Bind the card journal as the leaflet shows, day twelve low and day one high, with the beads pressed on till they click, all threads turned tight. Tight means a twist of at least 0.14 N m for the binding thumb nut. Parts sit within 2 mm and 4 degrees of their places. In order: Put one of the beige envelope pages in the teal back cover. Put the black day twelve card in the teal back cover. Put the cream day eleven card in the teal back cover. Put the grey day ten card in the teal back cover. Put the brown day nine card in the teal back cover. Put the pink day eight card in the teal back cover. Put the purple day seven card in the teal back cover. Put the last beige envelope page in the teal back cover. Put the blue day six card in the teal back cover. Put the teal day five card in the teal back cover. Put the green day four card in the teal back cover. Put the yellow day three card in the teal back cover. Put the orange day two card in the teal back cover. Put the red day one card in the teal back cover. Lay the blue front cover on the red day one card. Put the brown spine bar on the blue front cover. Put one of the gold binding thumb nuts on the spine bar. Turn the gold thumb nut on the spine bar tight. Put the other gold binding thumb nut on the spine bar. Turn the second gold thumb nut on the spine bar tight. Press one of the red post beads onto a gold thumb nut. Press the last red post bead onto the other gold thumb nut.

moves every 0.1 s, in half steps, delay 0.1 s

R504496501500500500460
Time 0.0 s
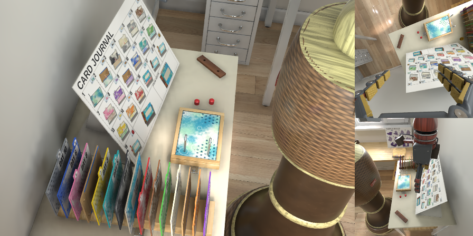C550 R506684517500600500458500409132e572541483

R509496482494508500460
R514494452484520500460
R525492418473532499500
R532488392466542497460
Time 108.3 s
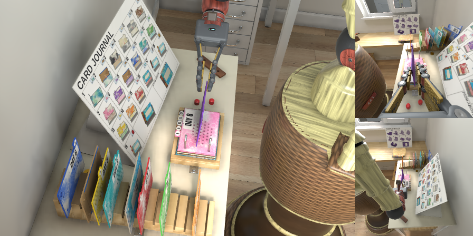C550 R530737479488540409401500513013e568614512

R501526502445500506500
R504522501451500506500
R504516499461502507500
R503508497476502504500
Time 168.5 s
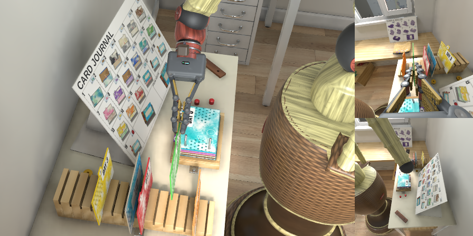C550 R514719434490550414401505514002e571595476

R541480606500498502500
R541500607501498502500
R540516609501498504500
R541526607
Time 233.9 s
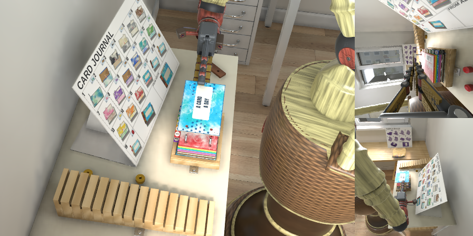C550 R528735479488515402501599515002e560626521

R500506484
R501504494
hold
hold
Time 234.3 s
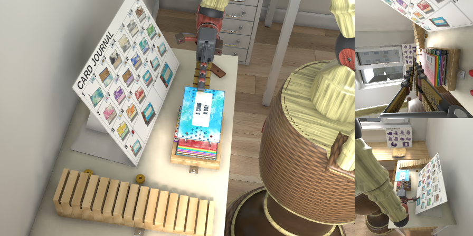C550 R528736476488515402502599515002e559627521

hold
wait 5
R503500497
R503506497
R502512499
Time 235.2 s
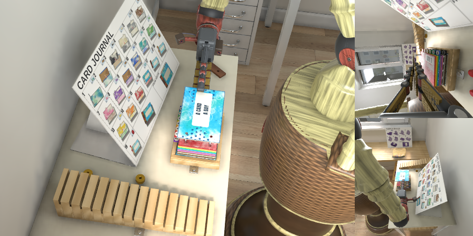C550 R528737476488515402501599515002e559627521

R500514498
R500514498
R502512499
R503508497
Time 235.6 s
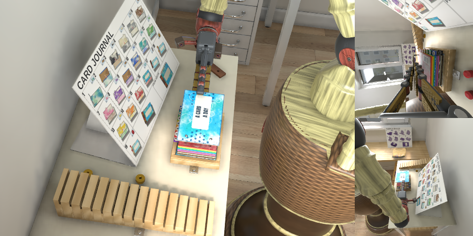C550 R528741476488515402501599515002e557630522

hold
hold
hold
R500508498
R500520498
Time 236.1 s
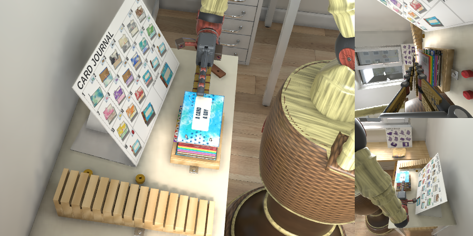C550 R528742476488515402501599515002e557631523

R500520498
R500514498500500500510
R503504497500500500507
R503500497
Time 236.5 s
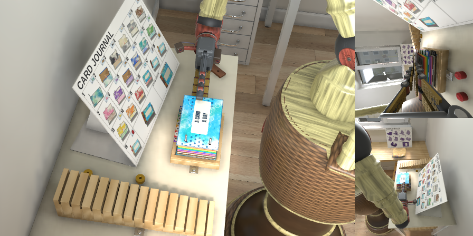C550 R528745476488515402501599514002e556635524

hold
hold
hold
hold
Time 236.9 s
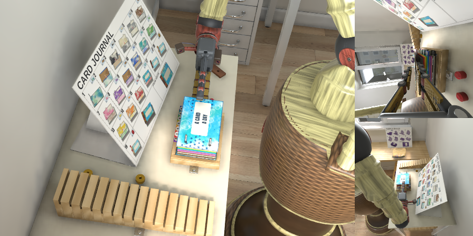C550 R528745476488515402502599515013e556635524

hold
R503496513
R506496526
R506496541
R507496545503500503527
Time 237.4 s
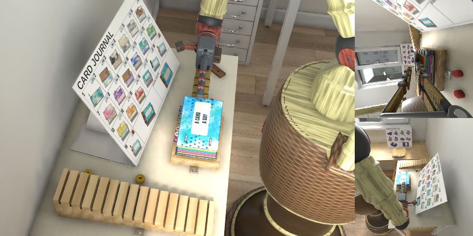C550 R528745479488515402502599515013e558635526

R506496541514496518500
R507496531530490537500
R508496533544482555500
R511496544553474567500
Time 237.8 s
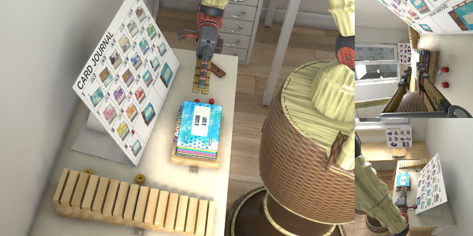C550 R529745488488527404483594528015e563627525

R513496561558464571500
R517496572559458569500
R519496577558450564500
R521498580559444560500
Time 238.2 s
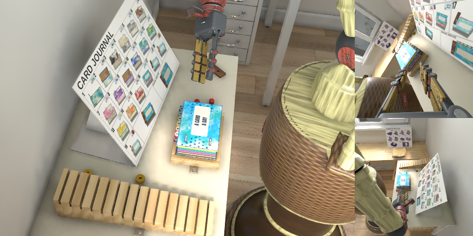C550 R533745501489558419433556549040e573612517

R518498577558438554500
R517498570558432548500
R516502560557426542500
R514504549557424535500
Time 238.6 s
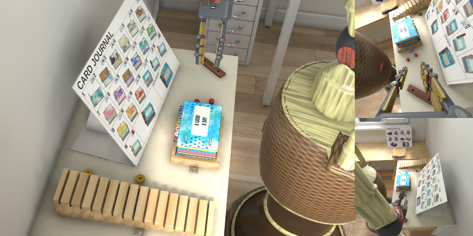C550 R536745517493583445403507523040e580601506

R511508538555420528500
R510510534555418520500
R509518529550420513500
R508520527546426508500
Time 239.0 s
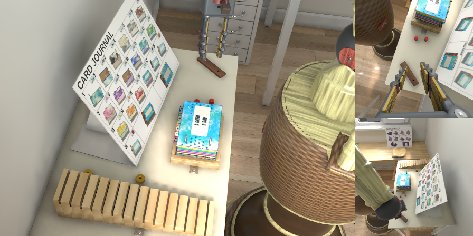C550 R539748526497598479407490466040e584596495

R506522518532444502500
R503518511521466499500
R503512503511484499500
hold
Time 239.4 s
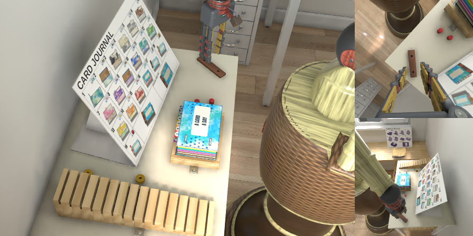C550 R540752529500600499425499434040e583596492

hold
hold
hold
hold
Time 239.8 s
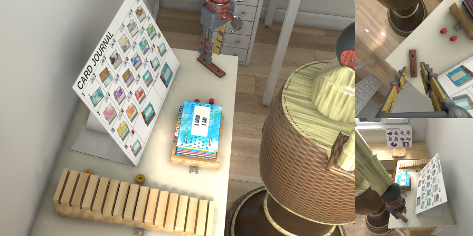C550 R540753529500600500425500434040e583596491

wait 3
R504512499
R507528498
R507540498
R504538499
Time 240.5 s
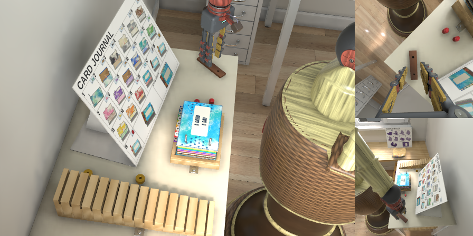C550 R540758529500600499425500434040e580599494

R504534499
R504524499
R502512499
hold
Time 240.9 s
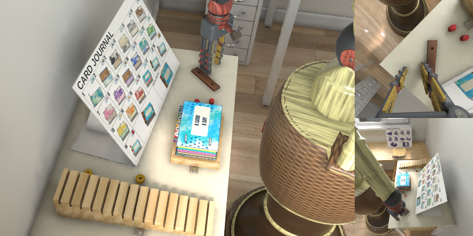C550 R541764529500600499425500434040e577603497

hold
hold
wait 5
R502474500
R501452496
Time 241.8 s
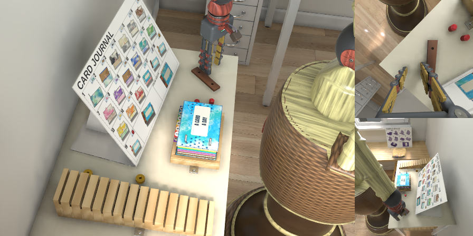C550 R541764529500600499425500434040e578602496

R497446481500502500500
R490458460500504500500
R479468445500506500500
R476476440
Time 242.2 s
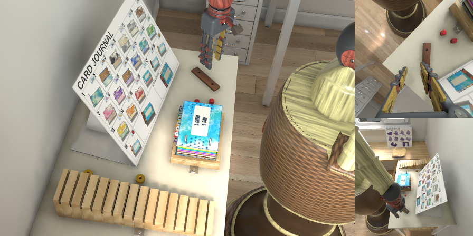C550 R539754524500600500424500435040e582596488

R479488451
R488498468498502500500
R495502486
hold
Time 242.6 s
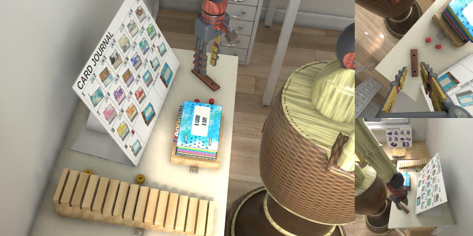C550 R535753515501600500423500437040e581595484

R504498501500500502500
hold
hold
hold
